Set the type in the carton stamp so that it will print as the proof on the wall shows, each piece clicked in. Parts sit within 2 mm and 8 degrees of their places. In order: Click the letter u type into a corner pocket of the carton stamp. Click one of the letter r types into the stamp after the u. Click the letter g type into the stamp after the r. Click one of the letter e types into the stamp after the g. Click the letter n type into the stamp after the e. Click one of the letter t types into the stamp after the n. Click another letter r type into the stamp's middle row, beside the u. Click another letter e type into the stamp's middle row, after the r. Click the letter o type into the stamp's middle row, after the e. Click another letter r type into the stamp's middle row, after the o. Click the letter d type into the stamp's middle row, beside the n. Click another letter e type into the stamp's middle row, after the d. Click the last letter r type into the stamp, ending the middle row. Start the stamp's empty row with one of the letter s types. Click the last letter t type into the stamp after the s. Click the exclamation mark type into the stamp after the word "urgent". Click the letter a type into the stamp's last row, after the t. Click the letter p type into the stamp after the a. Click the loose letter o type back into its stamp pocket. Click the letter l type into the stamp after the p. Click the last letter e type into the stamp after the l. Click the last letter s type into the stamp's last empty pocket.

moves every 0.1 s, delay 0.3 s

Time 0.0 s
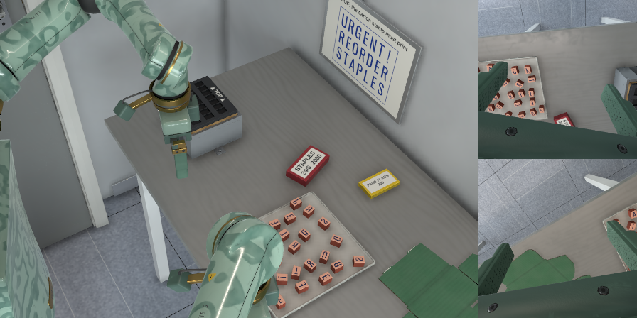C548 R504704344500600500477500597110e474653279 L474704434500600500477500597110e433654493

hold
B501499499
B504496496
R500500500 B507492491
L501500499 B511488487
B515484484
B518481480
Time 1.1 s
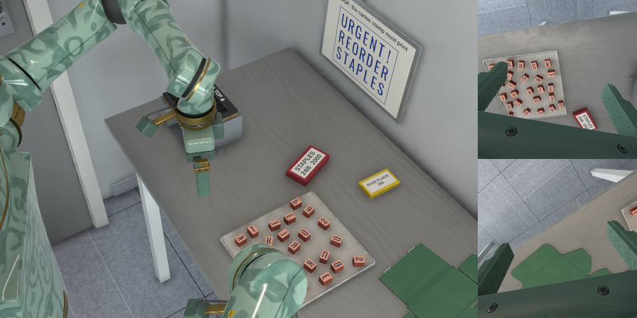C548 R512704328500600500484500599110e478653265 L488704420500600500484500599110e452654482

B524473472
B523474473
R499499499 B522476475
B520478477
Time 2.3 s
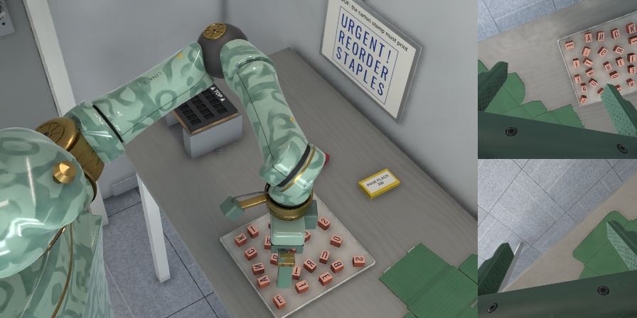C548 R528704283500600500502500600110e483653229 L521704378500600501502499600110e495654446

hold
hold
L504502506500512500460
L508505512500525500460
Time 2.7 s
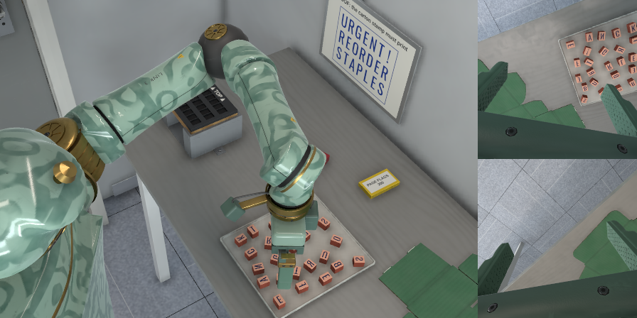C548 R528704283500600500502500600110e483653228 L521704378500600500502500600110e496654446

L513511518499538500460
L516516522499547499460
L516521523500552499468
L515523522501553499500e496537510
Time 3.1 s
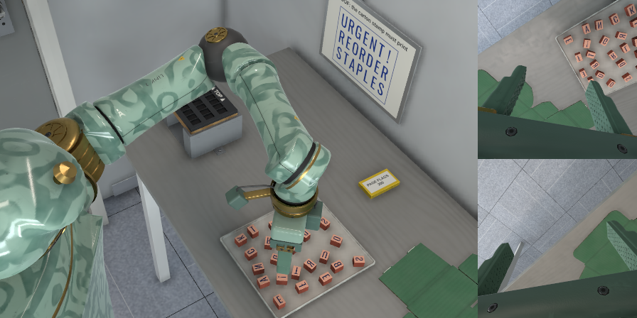C548 R528704283500600500502500600110e483653228 L523706381500600500526500597059e496657447

L515524521501553499500e496538507
L515525521500552499500e494536506
L515526521500552499500e494535503
L514526520500553499500e493534502
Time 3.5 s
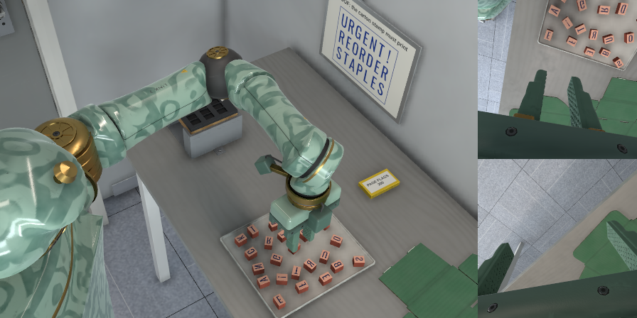C548 R528704283500600500502500600110e483653228 L530715391500600500585500552027e494671452

L513526519501553499500e493534500
L514526519501552499500e492534498
L514527518500552499500
L513527518500553499500
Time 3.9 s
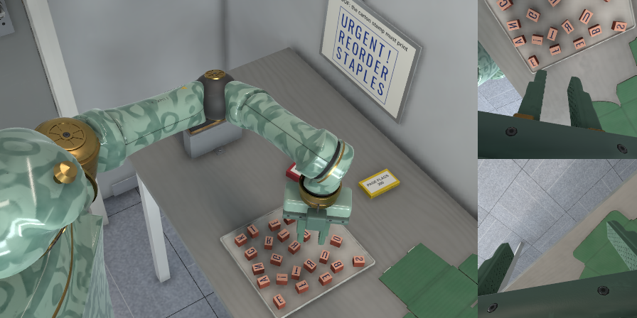C548 R528704283500600500502500600110e483653228 L537727401499600500595500468027e491690454

L512528517500553498500
L512528516500553498500
L510527513500553498500e492533485
L508525510501550498500
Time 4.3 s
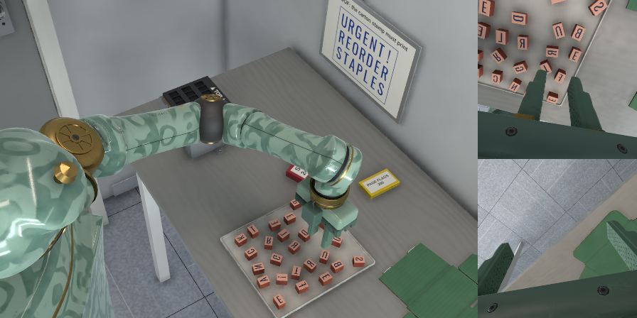C548 R528704283500600500502500600110e483653228 L542738408499600500554500416027e488700452

L504519505501541499500e495518490
L502512501500529499500e497508496
L501506500500516499500e499503499
hold
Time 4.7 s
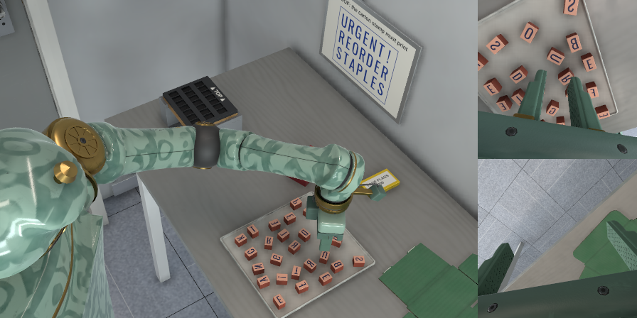C548 R528704283500600500502500600110e483653228 L546750414499600500477500403027e484714446

hold
hold
hold
hold
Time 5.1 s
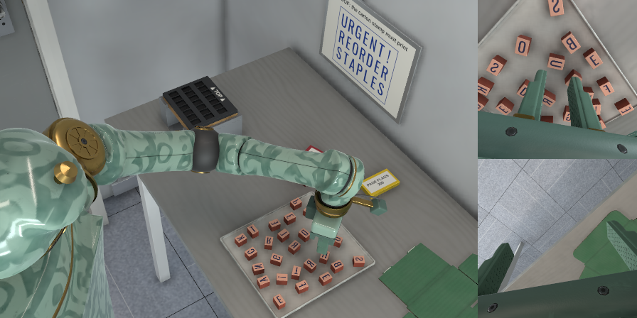C548 R528704283500600500502500600110e483653228 L546752414500600500463500407027e484715446

L500499499
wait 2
L499499500
hold
L500501500
L502512501
L504523502
L503521501
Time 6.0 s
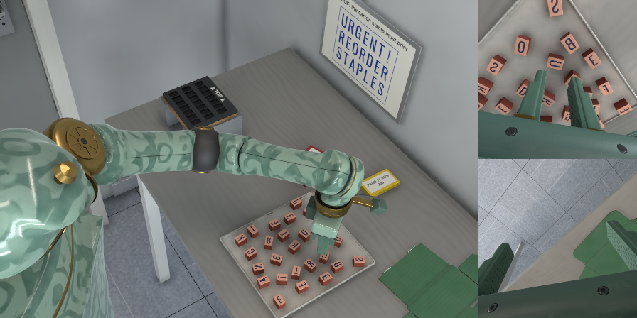C548 R528704283500600500502500600110e483653228 L546751414500600500464500407027e484715446

L501513501
L500509500
L500510500
L500509500
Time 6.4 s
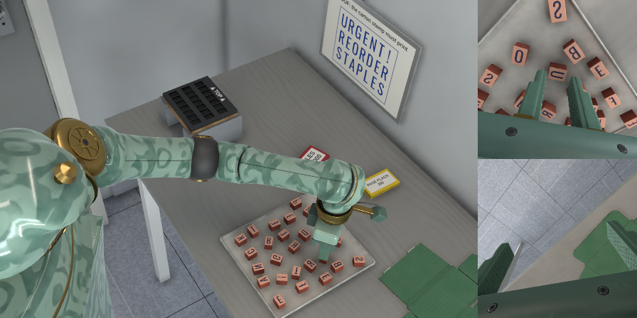C548 R528704283500600500502500600110e483653228 L547759414499600500463500407027e483719443

L500506500
hold
L499500500
hold
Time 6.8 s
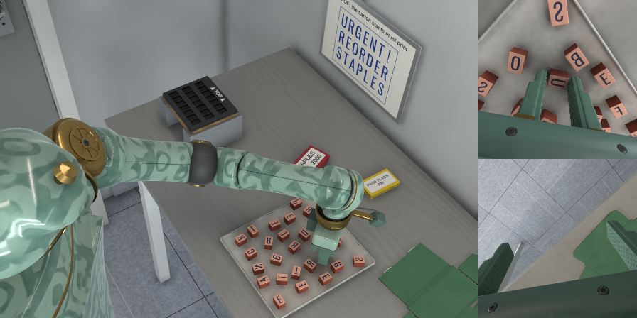C548 R528704283500600500502500600110e483653228 L547763414500600500463500407027e482721442

L499500500500500500474
hold
hold
L500499500
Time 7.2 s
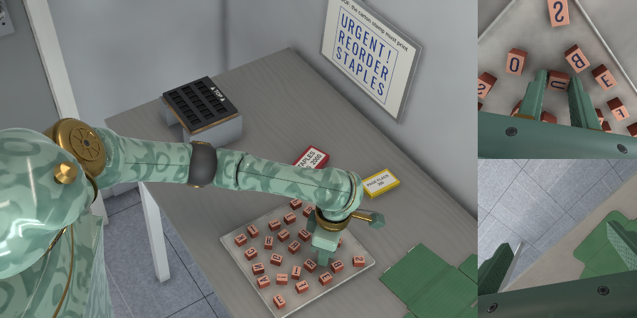C548 R528704283500600500502500600110e483653228 L547764414500600500463500407027e482721442

hold
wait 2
L499487500
L499473501500498500500
L495462507500487500500
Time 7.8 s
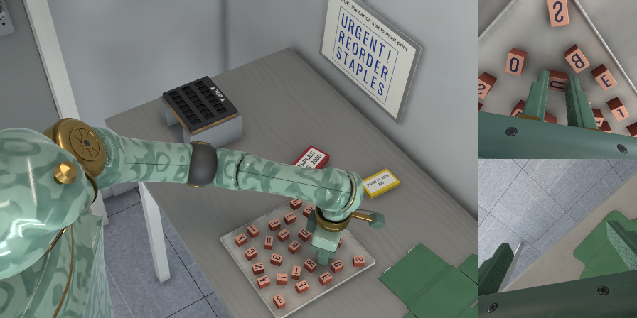C548 R528704283500600500502500600110e483653228 L547764414500600500463500407021e482721442

L489459515500474500500
L481459531499461501500
L473463544499451501500
L467470553499447501500e465464547
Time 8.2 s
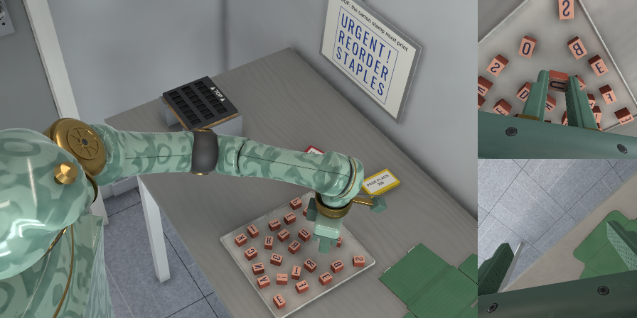C548 R528704283500600500502500600110e483653228 L546752416501600500476501403021e483716446

L464477556499447502500e458467542
L463482557499449502500
L464486558500451501500
L464489559500454501500
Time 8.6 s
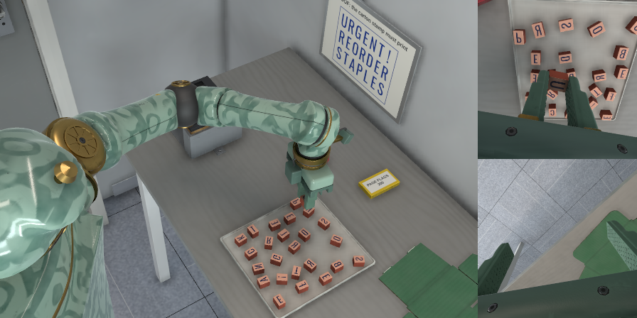C548 R528704283500600500502500600110e483653228 L535738435501600500544500410021e474701464

L463491559499457501500
L463494559499460501500
L464496559500462501500
L464498559500465500500
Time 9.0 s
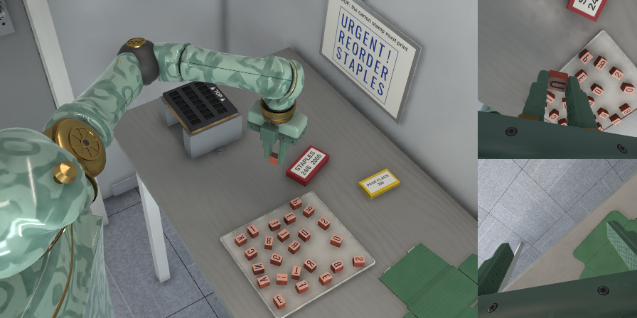C548 R528704283500600500502500600110e483653228 L520732459500600500592500460021e453686478

L465499558500467500500
L468501553500469500500e478474495
L472504546500471501500e486488497
L479506534501477501500
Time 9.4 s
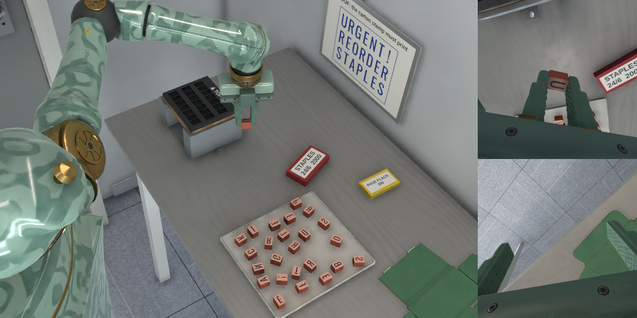C548 R528704283500600500502500600110e483653228 L504731484500600500599500513021e435663481

L486506522501484501500
L493504510501492500500
hold
hold
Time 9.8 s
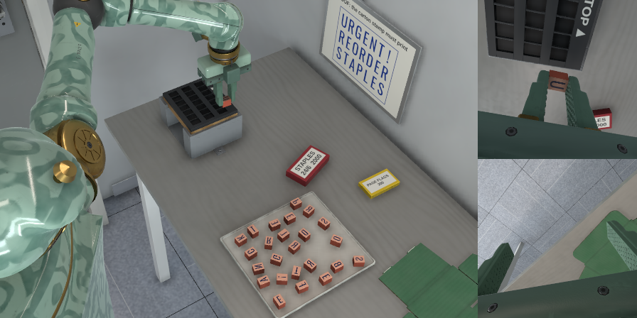C548 R528704284500600500502500600110e483653228 L493733502500600500587500550021e428656480

hold
L499506501500501500500
L498512502500502500500
L498509501
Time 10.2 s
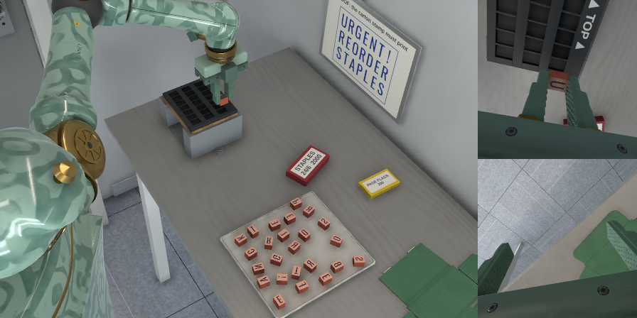C548 R528704283500600500502500600110e483653228 L492734503500600501584500554021e428655480

hold
L499499500
hold
L500501500
